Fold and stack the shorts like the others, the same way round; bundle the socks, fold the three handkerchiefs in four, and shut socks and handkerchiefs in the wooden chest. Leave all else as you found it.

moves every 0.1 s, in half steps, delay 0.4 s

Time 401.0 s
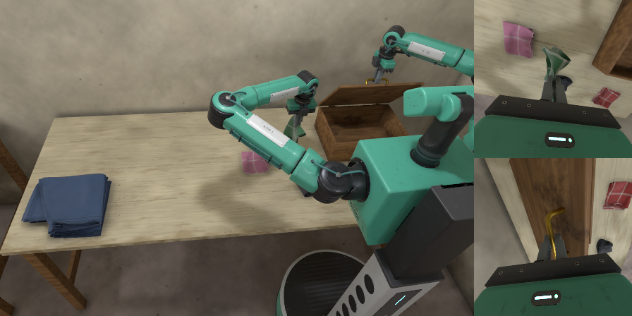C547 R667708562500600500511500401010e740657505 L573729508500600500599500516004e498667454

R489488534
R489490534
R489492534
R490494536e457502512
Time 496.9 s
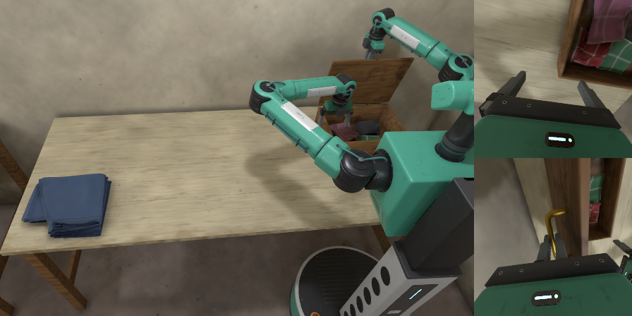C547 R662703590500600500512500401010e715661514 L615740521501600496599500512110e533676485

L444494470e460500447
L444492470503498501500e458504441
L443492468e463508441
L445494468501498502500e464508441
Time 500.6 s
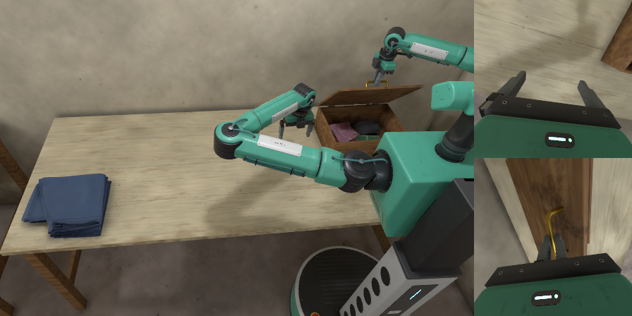C547 R666709557499600500512501401010e749657510 L571737499500600500598500518110e503682436

R506528466
R507528467
R508528469e508504499
R506528470
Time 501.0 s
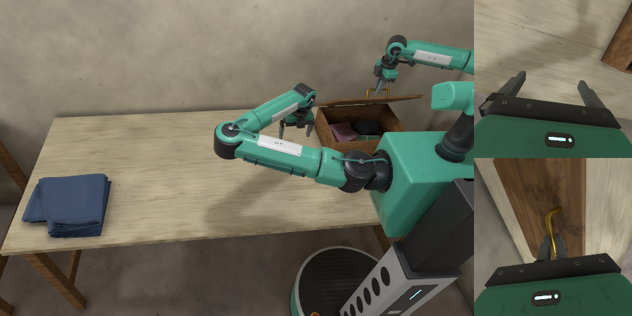C547 R667714550499600501512501401010e752658509 L571737499500600500598500518110e503682436

R506528472
R506530472
R507532474
R505532474
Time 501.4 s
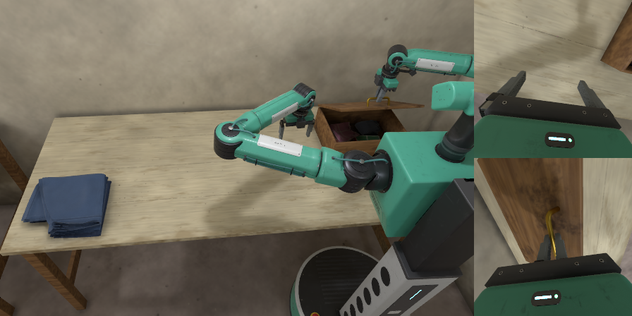C547 R668720543499600500512500401010e756659509 L571737499500600500598500518110e503682436

R506532476
R507534478
R505536479
R505538481
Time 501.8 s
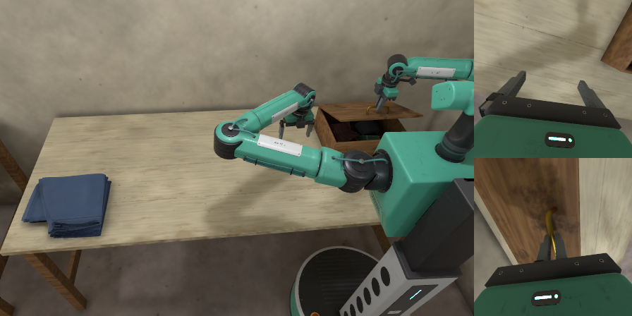C547 R669727537499600500512500401010e758661509 L571737499500600500598500518110e503682436

R506536483
R505534485
R504528488499500498500
R505522492
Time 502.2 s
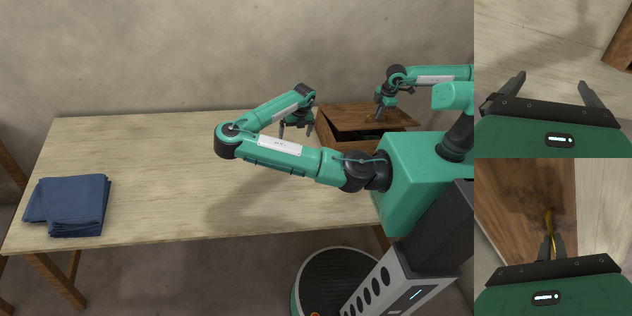C547 R670737531499600500513500401010e759666509 L571737499500600500598500518110e503682436

R503518492e494502502
R504516494e494502502
R504514494
R504512494
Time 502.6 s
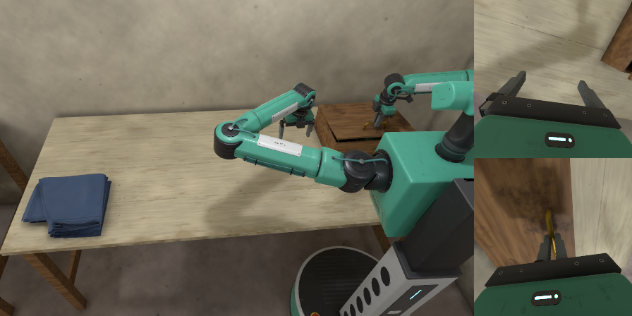C547 R670744529500600500513500401010e760669510 L571737499500600500598500518110e503682436

R504510494
R505510496
R504512494
R504516494
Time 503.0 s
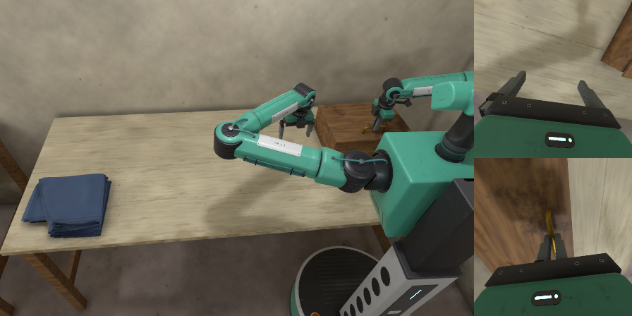C547 R670749527500600500513500401010e759670511 L571737499500600500598500518110e503682436

R504520494
R504520494
R504518494
hold
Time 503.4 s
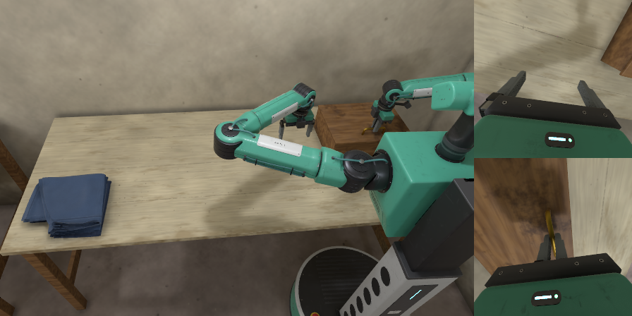C547 R670749527500600501513501401010e759671511 L571737499500600500598500518110e503682436

hold
hold
R502506495500500500503
R502500495500500500512
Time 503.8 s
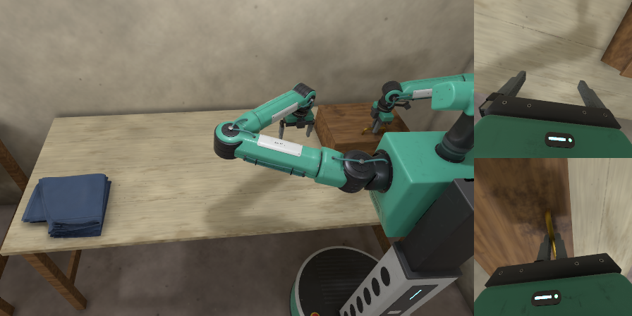C547 R670751527500600501513501401010e759671511 L571737499500600500598500518110e503682437

R501494497
R501492497500500500512
hold
R502498499500500500511
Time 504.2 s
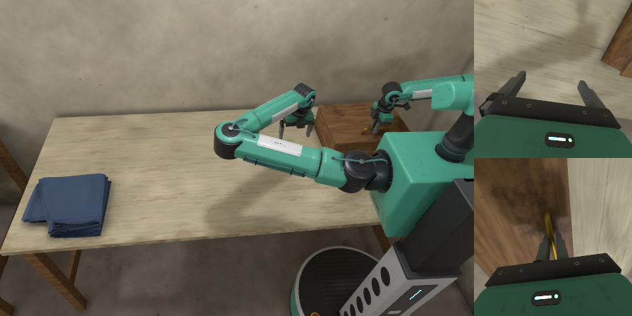C547 R670751527500600501513501401022e759672511 L571737499500600499598500518110e503682437

R502498499
R501494497500500500505
R501484497
R501470497500500500505
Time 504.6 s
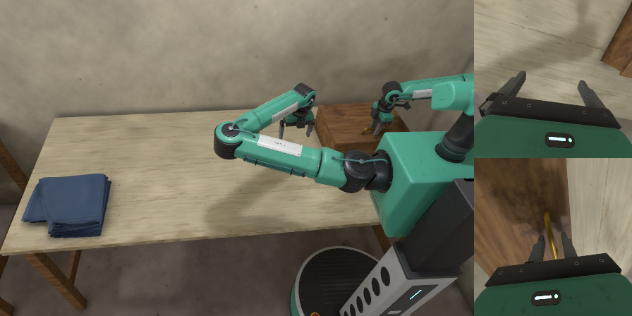C547 R670751527500600501513501401043e759671511 L571737499500600500598500518110e503682436

R502454495
R504442494500500500505
R504442494
R503446492498500501513
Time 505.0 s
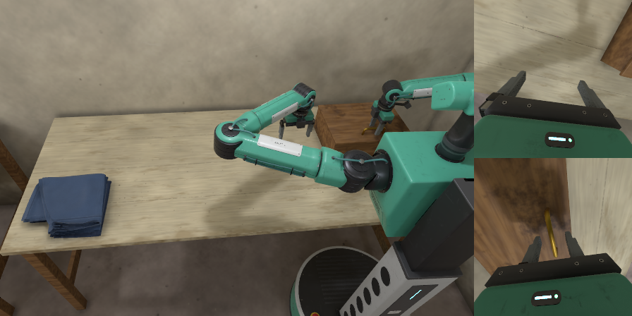C547 R670749527500600501513501401055e759671511 L571737499500600500598500518110e503682436

R512456491498496501500
R524464491500492500512e520480486
R542468486500492500500
R555470481500492500513
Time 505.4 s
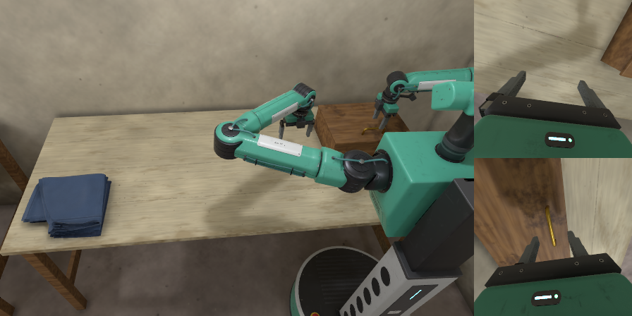C547 R670737526500600501513500401070e760666509 L571737499500600500598500518110e503682436

R567472479500490500500
R571476479500490500512
R571482477500490500500
R568484476500490500500
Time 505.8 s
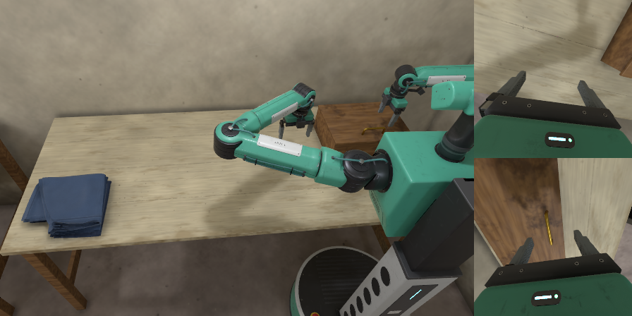C547 R676729524500600500518500402095e766661505 L571737499500600500598500518110e503682436

R564488478500490500500e554502458
R562492476499490498500
R560492477499490498500
R560492477500488500500
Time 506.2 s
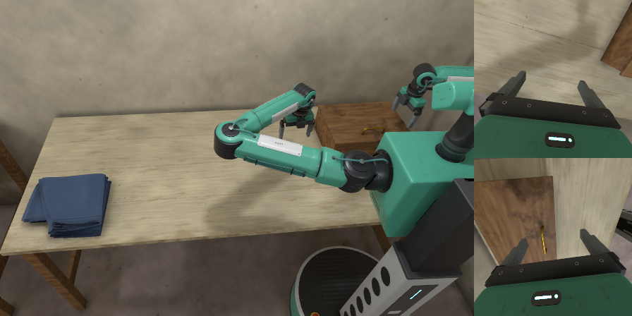C547 R691725519500600500525500403109e780661497 L571737499500600500598500518110e503682436

R559494475500488500500
R558496473500488500500
R558496473500488500500
R560496473500490500500e542516448
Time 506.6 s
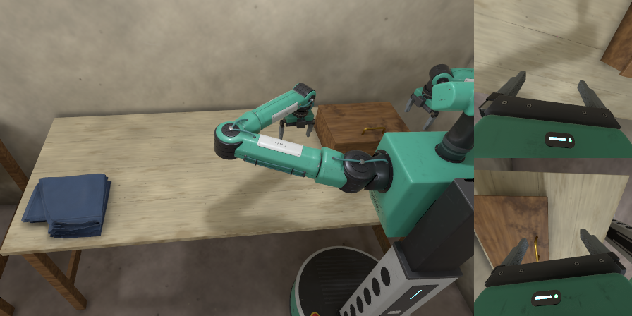C547 R704723515500600500533500406109e792663488 L571737499500600500598500518110e503683436

R560496473500490500500e542514443
R561496470499488498500
R561496470499488498500
R556498472500490500500
